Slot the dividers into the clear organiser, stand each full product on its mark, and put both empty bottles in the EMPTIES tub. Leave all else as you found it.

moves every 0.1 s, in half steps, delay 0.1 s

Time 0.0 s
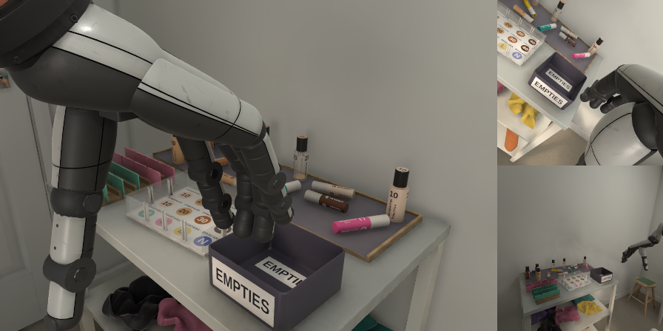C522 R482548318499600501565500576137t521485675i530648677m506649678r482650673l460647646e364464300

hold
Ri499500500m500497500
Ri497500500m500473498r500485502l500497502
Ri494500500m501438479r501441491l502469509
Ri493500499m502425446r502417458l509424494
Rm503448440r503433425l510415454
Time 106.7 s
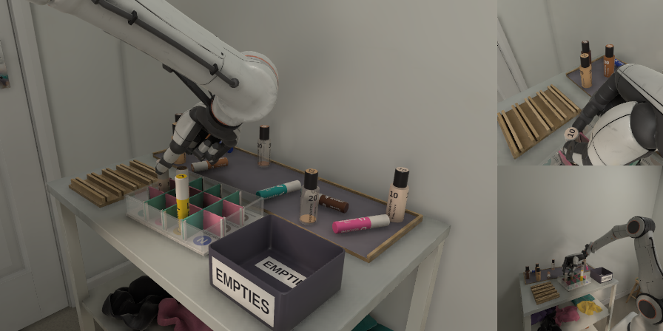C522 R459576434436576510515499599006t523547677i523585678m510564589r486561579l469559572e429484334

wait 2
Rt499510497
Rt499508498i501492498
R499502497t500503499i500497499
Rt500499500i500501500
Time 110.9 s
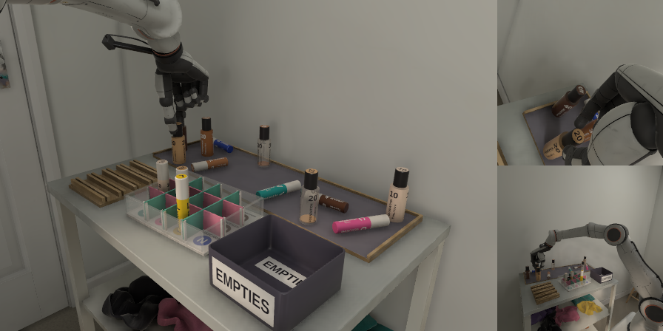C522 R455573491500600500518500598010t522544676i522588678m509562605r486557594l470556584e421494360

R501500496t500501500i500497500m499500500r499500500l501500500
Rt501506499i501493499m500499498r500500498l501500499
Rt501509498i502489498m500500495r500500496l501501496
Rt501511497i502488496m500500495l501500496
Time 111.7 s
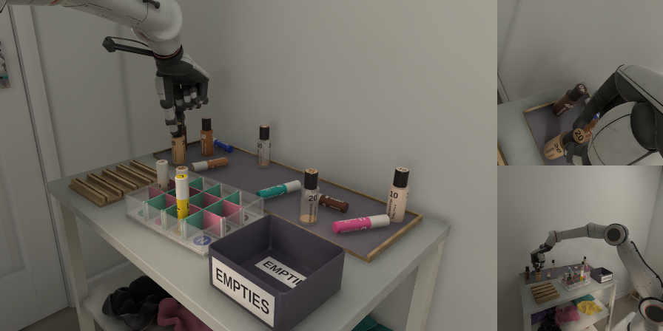C522 R455573491500600500518500598008t522545676i522585678m509562597r486557586l470557578e421494360

R499498497m500500496r500501496l500501497
R499490497m500500496r499501496l500501497
R500482496m500501496r499501497l500501497
R504466491501498498500
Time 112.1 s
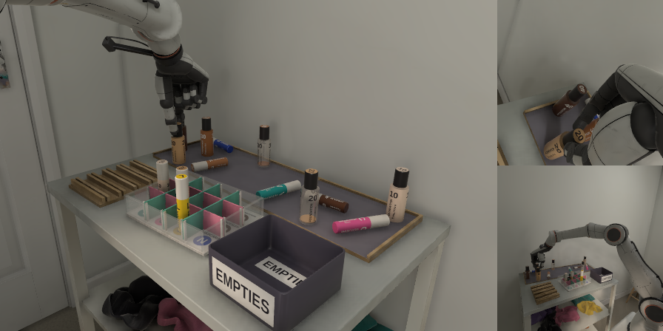C522 R455573491500600500518500598008t521545676i522585678m509563592r486558581l469559574e421493360

R508454480501494498500m500501498r500502499
R517452457500486500500
R524460434499480502500
R533470418500474500500
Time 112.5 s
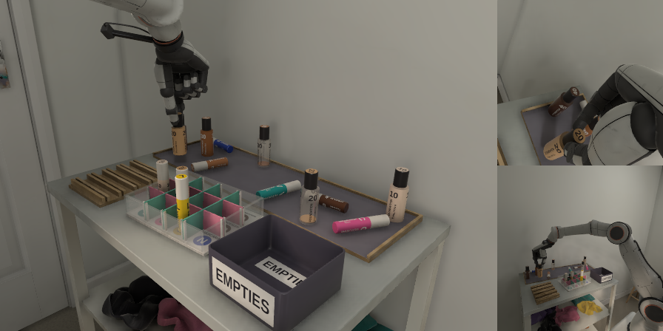C522 R457564485501600500510499599009t521545676i522585678m509564589r486560580l469559572e421489353

R536478411500470500500
R538484405497468501500
R539484403497466501500
R537484403497466501500
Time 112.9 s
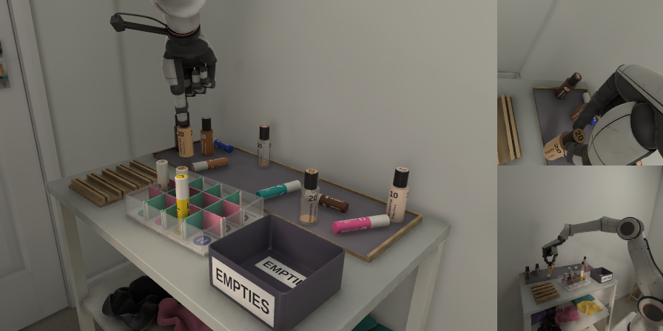C522 R465559463501600502484498599009t521545676i522585678m509564589r486560580l469559572e422484342

R536486405497468503500
R537488407495468502500
R533494416496470500500
R526502431496476500500
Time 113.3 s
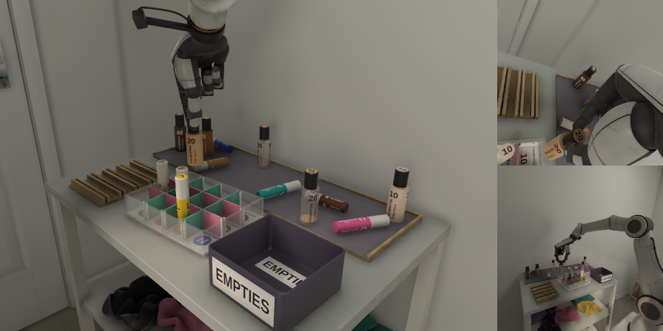C522 R472557446501600502464498593008t521545676i522585678m509564589r486560580l469559572e424483335

R520510445495482502500
R513516467497490503500
R507516483497494501500
hold
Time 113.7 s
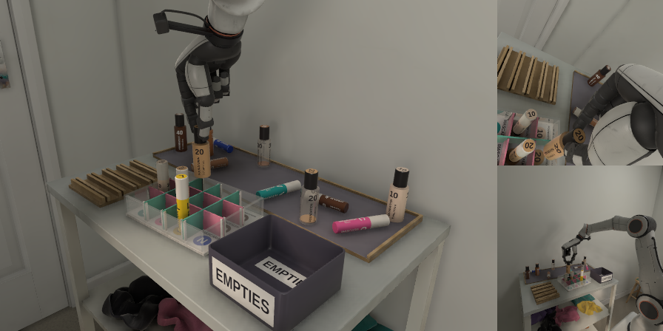C522 R476560436500600502453499588008t521545676i522585678m509564589r486560580l469559572e425483334

R499502497
R499498497
hold
hold
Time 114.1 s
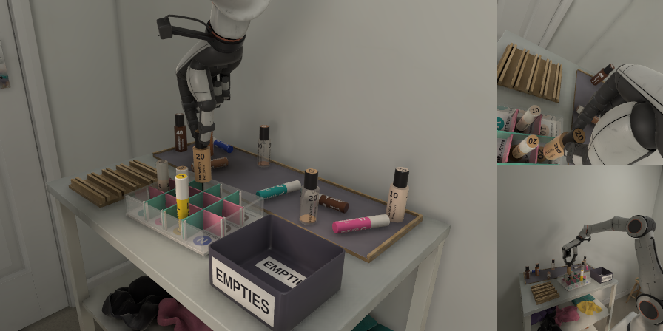C522 R476560436500600501453500588008t521545676i522585678m509564589r486560580l469559572e425483334

R497498497
R495502496504502500500
R495522496
R497542497
R498550499
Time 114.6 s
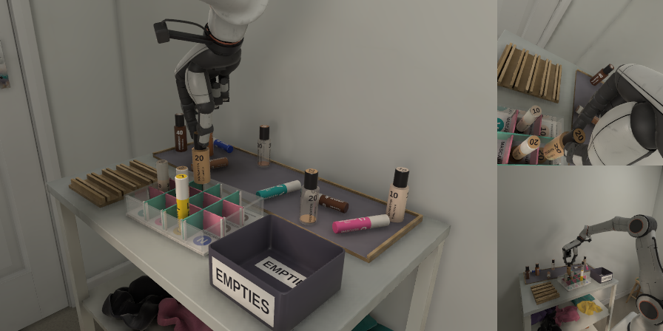C522 R475564436500600502454498589008t521545676i522585678m509564589r486560580l469559572e425482334

R499542497
R499530497
R501518498
hold
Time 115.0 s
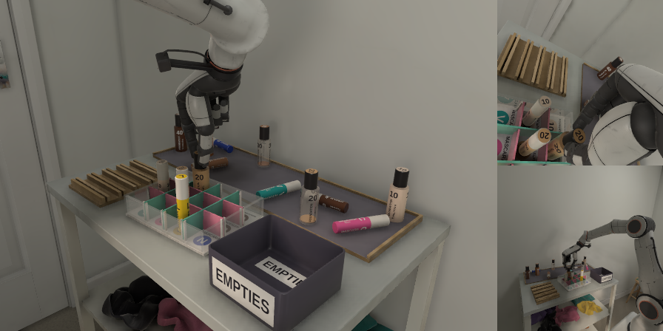C522 R475572436500600502454498589008t521545676i522585678m509564589r486560580l469559572e426483335

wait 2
Rt501508498i501491497r500501499
Rt500503499i500497499r500501500
R499496497t500499500i500501500r500499500
Rt500499500i500501500r500499500
Rt500498500i500502500
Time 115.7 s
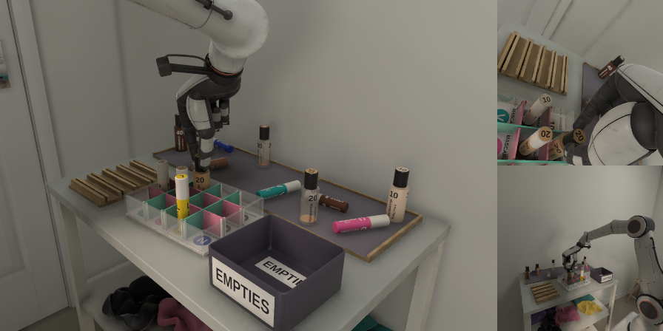C522 R475573436500600502454498589011t521543676i522587678m509564589r486560580l469559572e426483335

Rt500498500i500502500
R499492497t500495500i499507500m500499502r500500502l500499502
R499484497t500490500i499512500m500500503r500499502
R499468502501500498500t500492500m500498510r500498508l501497507
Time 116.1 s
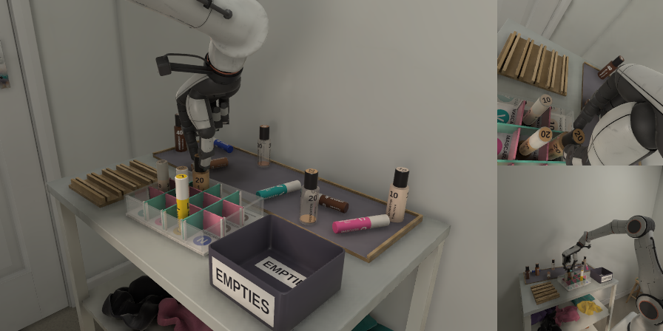C522 R475571436500600502454498589020t521537676i521595678m509563591r486559581l469558574e426483334

R497456507502500494500m500499506r500499506l501498505
R493456523507500488500m500497507r499499504
R489466539510500480500m500498505r499500503l501498504
R484490550513498473500
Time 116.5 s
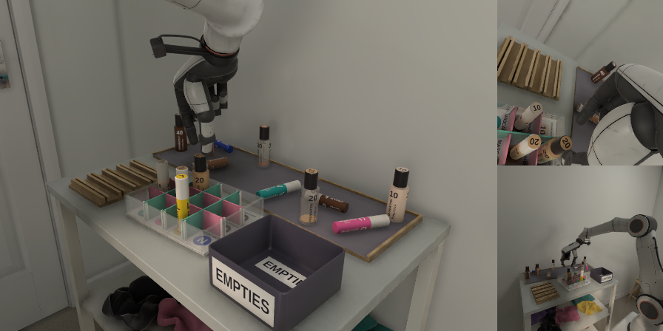C522 R474564440507600506454498589026t521533676i521600678m509560599r486558587l469556579e422482333

R483516558516498470500m499500503r500500503l501499503
R482534560517500468500m499501502r500500503l500500502
R484540561517500468500t500502501i500497500m500502503r500500504l500501503
R483540558519500469500t500501500l500501502
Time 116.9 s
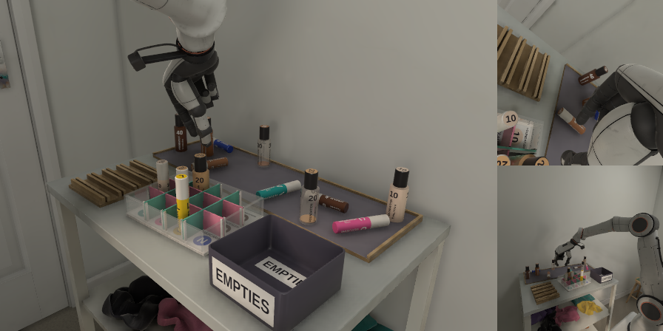C522 R472568454528595515453500588027t521533676i521601678m509560603r486557592l470554583e418481334

R483540558519500469500t501506499i501493499m500501499r500500499l501501499
R484542556518498471500t501501500i500499500m500501501r500499500l501500500
R486544550515498474500t500504499i500497499m500501500r500500499l501500499
R489544539513498477500t500499500i499500500m500500502r500500501l500500501
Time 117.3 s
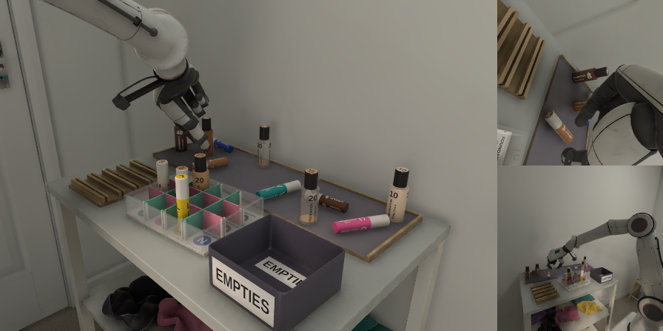C522 R471577467548584525453500588022t521536676i522597678m509562604r486557593l470555584e417482338

R491538529511498483500t500501500i500498500
R497530514506500490500t501504499i501494499m500500498r500500498l500501498
R499518504t501510498i502489497m500499495r500500496l501501496
R498508499t500499500i499500500m499500501r500500501l501500501
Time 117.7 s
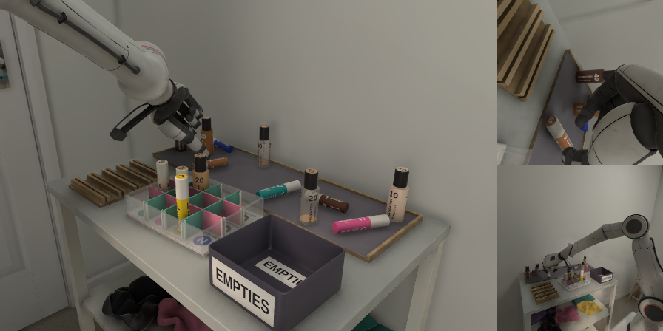C522 R470585473557577530453501588013t522542675i523590676m509561602r486557591l470556582e417483342

Rt499500501i499500501m499501501r500500501l500500501
Rt499494502i498507502m500501503r500500503l500500502
Rl500500501
R501498498m500500502
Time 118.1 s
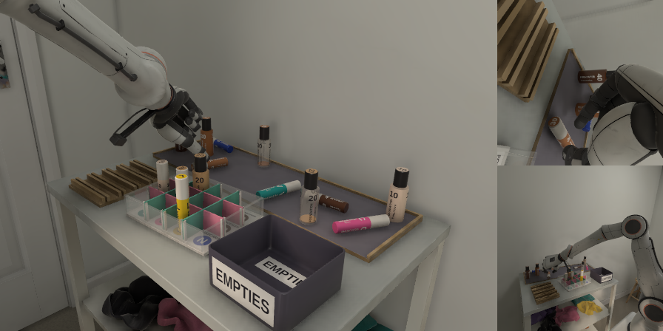C522 R470585473557577530453501588019t521538677i521595678m509562605r486557593l470556584e417484342

R497502501i500501500
R496506505
R492514510
R491522512502502501500t500504500i500497500
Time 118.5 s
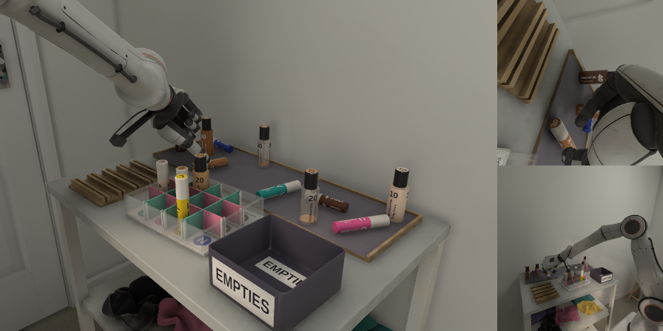C522 R469587475557577530453500588020t521537677i522596678m509562606r486557594l470556584e417484344

R493526506t500509500i500492500
R497524501t500502500i500498500
R501516498t500505499i500495499m500500498r500500499l501500499
R501512498t500502500i500497500m500501500r499500500l501500500
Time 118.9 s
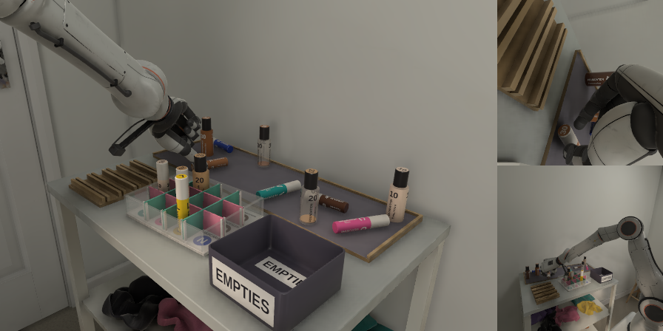C522 R468592476557577530454500589013t521542677i522591678m509562606r486557594l470556584e418486347

Rt500504500i500496500r500500501
Rt500503500i500496500m500500501r500500501
Rt500502500i500498500
Rt501506498i501494498m500500497r500500497l500500498
